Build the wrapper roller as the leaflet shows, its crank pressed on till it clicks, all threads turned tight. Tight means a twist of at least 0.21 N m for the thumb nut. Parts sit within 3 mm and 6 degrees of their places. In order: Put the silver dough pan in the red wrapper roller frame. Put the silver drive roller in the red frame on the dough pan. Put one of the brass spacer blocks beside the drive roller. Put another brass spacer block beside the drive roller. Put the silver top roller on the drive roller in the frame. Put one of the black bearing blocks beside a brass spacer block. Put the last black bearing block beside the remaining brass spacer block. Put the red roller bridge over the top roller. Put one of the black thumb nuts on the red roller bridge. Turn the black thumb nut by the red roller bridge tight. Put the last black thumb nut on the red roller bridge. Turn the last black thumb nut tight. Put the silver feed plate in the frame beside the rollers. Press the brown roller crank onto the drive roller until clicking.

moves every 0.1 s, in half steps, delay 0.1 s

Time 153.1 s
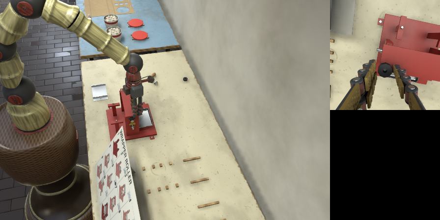C547 R477738474499600500440500580035e397603466

R498498498500392500500
R498498498502384500500
R498496500502382500500
R498496498500384500500
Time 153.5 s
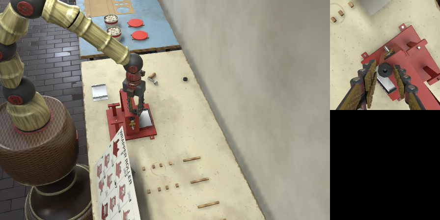C547 R478738474499600500401499511035e397603466

R498496498500384500500
R496498500500384500500
R498498500500384500500
R498498498500384500500
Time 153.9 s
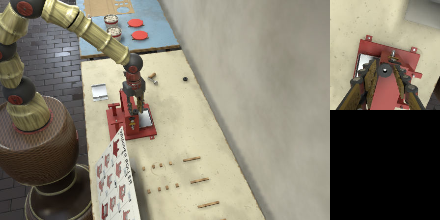C547 R477738474500600500428499430035e397603466

R498496498500384500500
R498496498500384500500
R498496500500384500500
R498498500500384502500
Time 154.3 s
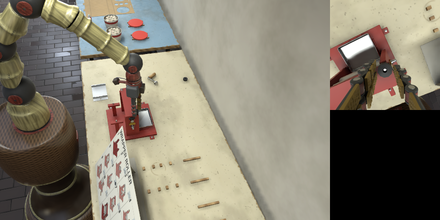C547 R477738474500600500508500400035e396603466

R498498500500384502500
R498498498502384500500
R498496498502384500500
R498496498500384500500
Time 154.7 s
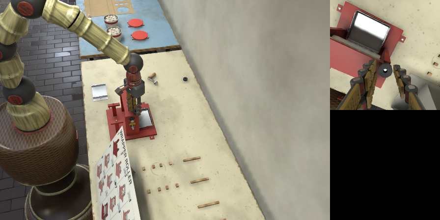C547 R477738474499600500582501443035e397603466

R498496500500384498500
R498498500500384500500
R498498498500384500500
R498498498502384500500
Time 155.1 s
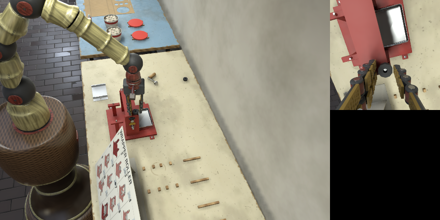C547 R477738474499600499596501527035e397603466

R498496500502386500500
R498496500500398500500
R498496498500418500483
R498498498500452500500
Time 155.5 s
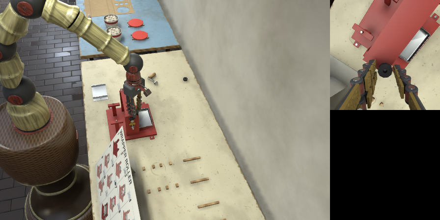C547 R477738474499600500548501588035e397603466

hold
hold
R498496500
hold
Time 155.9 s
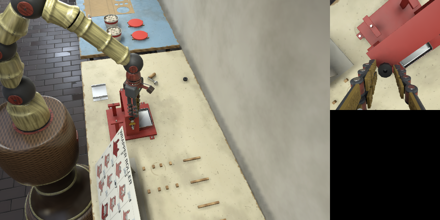C547 R477738474499600500535501594030e397603466

hold
hold
hold
hold
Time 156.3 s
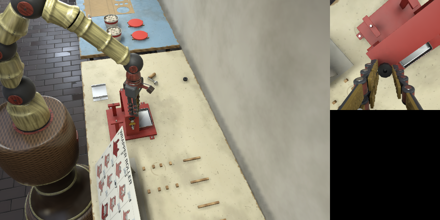C547 R477738474499600500535501594027e397603466

R498496498500504500500
R498496498500532500500
R498496498500566500500
R498496498500590498500
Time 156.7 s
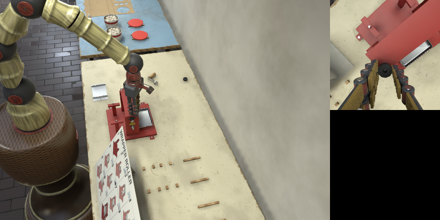C547 R477738474499600500551501586027e397603466

R498496498500604498500
R498496498500610500500
R498496498500612500500
R498496498500612500500
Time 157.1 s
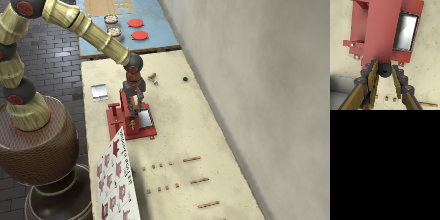C547 R477738474499600500597501525027e397603466

R498496498498612500500
R498496498498612500500
R498496498498612500500
R498496498500612500500
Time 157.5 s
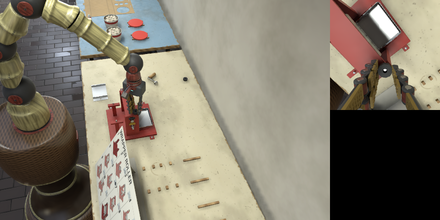C547 R477738474499600500583501444027e397603466

R498496498500612500500
R498496498498612500500e510498503
R496496498498612500500
R496496498498612500500
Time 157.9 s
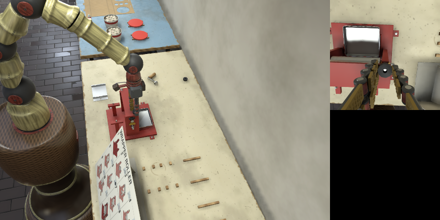C547 R478738474499600500512500401027e397602466

R496496500498612500500
R496496500498612500500
R498496500498612500500
R498496500498612500500
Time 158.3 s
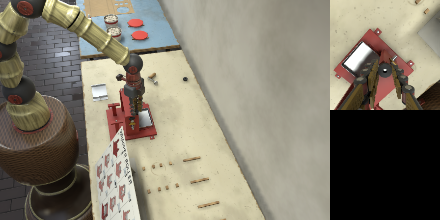C547 R478738474500600500434500425027e397602466

R498496500500612500500
R498496500500612500500
R498496500500610500500
R498496500500598500500
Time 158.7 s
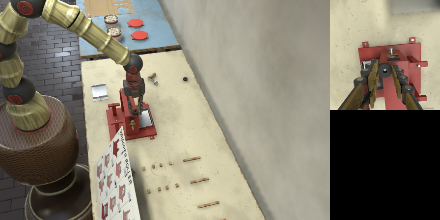C547 R477739474500600500400500500027e397602466

R498496500500582500500
R498496500500562500500
R498496500500546500500
R498496500500536500500
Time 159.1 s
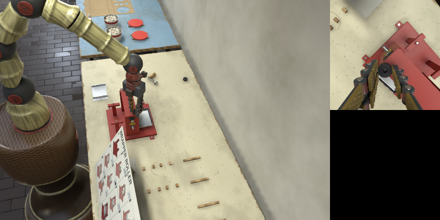C547 R477739474500600500415500553027e397602466

R498496500500530500500
R498496500500518500500
hold
hold
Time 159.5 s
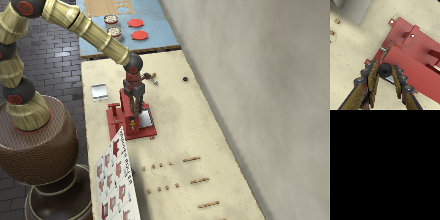C547 R477739474499600500425500566027e397602466

R498496500500512500500
R498496500500522500500
R498496500500526500500
R498496500500524500500
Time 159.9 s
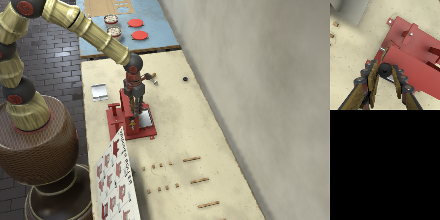C547 R477739474499600500431500573027e397602466

R498496500500516500500
hold
hold
R498496498500504500513
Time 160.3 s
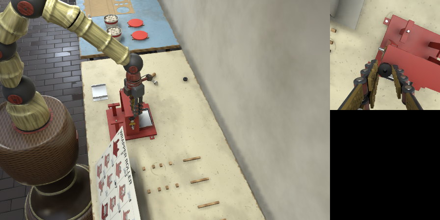C547 R478739474499600500437500578027e397602466

hold
hold
hold
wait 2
R498498500
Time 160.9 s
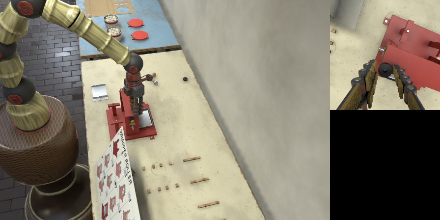C547 R478738474499600500438500578040e397602466

hold
hold
hold
R498488502500498498500
R501476506500494498500
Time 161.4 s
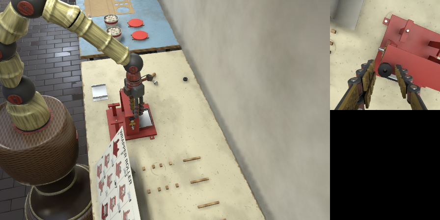C547 R478738474500600500438500578040e397602466

R510466517501486494500
R521464532501474488507
R531468550502462482500
R539474563502450480500
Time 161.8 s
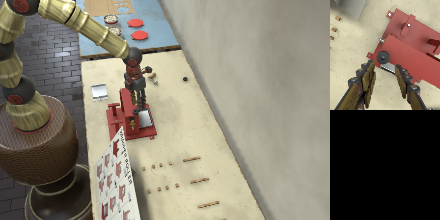C547 R482731481508600501424505565040e393600468

R544486571500444480500
R548500576498440482500
R548510578498438484500
R550516578496438483500
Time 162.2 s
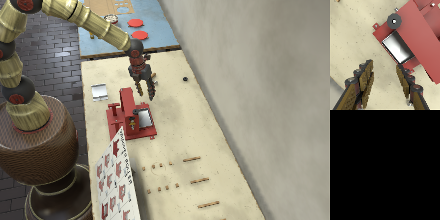C547 R493731498519598506405517526047e396602472

R550518578494438481500
R548518578494438481500
R548518578492438481500
R548518578490438481500
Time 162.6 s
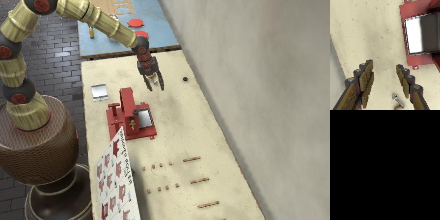C547 R504735516528595511407530479047e404607479

R548520578488438481500
R550520578488440479500
R550518578486440478500
R548518578484440478500
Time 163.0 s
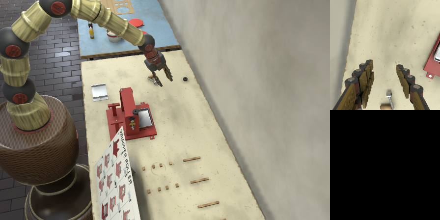C547 R515740534535592516431537438047e413614487

R548520578484442480500
R548524578482442484500
R550528578479442490500
R548532576477442493500
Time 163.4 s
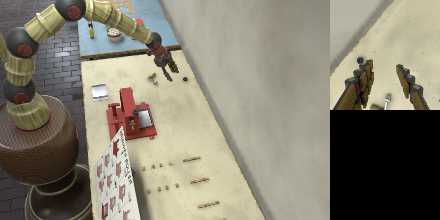C547 R526746551537591519469531410047e422624497

R548532576474440497500
R546534576474440499500
R546534577478440502500
R546534576480442502500
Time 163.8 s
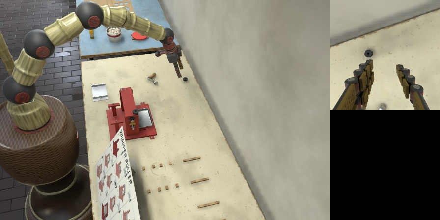C547 R536754569528595516513512402047e435641509

R543534567482446502500
R536534560486450502500
R527532545490462501500
R519530530494474499500
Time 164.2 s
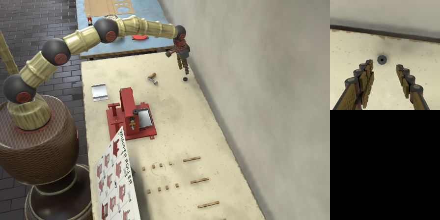C547 R545762583520597513548502412047e445664518

R508522515498486498500
R500512504500494498500
R496502498
hold
